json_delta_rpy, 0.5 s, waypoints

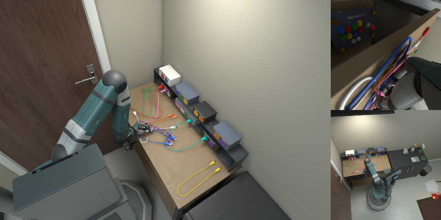R 183 -421 18, -31 -88 -36, 94 -22 -26, 3, tips 12 31 125, 17 53 125, 7 44 67. Base. Camera -416 -143 977, 55 -35 -76, -51 -86 3

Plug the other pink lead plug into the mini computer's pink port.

{"arm": {"position": {"x": 0.0, "y": -0.2, "z": -0.8}, "rotation": {"roll": 0.0, "pitch": -0.1, "yaw": -0.4}, "grip": 0.08, "thumb": {"thumb_x": 3.0, "thumb_y": 1.1, "thumb_z": -1.0}, "index": {"index_x": -1.7, "index_y": 11.2, "index_z": 0.0}, "middle": {"middle_x": -0.7, "middle_y": -0.1, "middle_z": 7.2}}, "base": {"forward": 0.1, "left": 0.0, "turn_left": -0.1}}
